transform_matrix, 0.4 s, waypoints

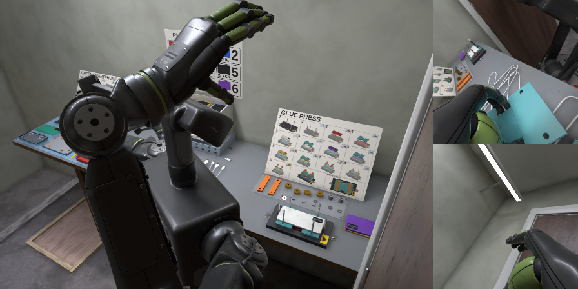R 55 -197 771, 91 15 -39, 39 4 92, 96, tips 15 -12 123, 21 106 124, 4 106 125, -13 107 122, -28 104 102. L 160 543 77, 0 -1 -100, -29 96 -1, 52, tips 15 -12 124, 24 -79 125, 6 -79 126, -10 -42 58, -22 -41 53. Base. Camera -182 -570 920, 38 74 -55, 87 -48 -4
right matrix: -0.156 0.392 0.907 0.055 0.987 0.038 0.153 -0.197 0.026 0.919 -0.393 0.771; gripper: 0.096; thumb: 0.015 -0.012 0.123; index: 0.021 0.106 0.124; middle: 0.004 0.106 0.125; ring: -0.013 0.107 0.122; little: -0.028 0.104 0.102
left matrix: -0.956 -0.293 0.003 0.160 -0.293 0.956 -0.008 0.543 0.000 -0.009 -1.000 0.077; gripper: 0.052; thumb: 0.015 -0.012 0.124; index: 0.024 -0.079 0.125; middle: 0.006 -0.079 0.126; ring: -0.010 -0.042 0.058; little: -0.022 -0.041 0.053
base: 0.000 0.000 0.000

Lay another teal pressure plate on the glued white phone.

right matrix: -0.156 0.393 0.906 0.055 0.987 0.038 0.154 -0.197 0.026 0.919 -0.394 0.771
left matrix: -1.000 0.026 0.003 0.228 0.026 1.000 -0.013 0.409 -0.003 -0.013 -1.000 0.096; gripper: 0.038; thumb: 0.015 -0.018 0.124; index: 0.023 -0.075 0.125; middle: 0.006 -0.075 0.124; ring: -0.011 -0.042 0.058; little: -0.021 -0.040 0.053
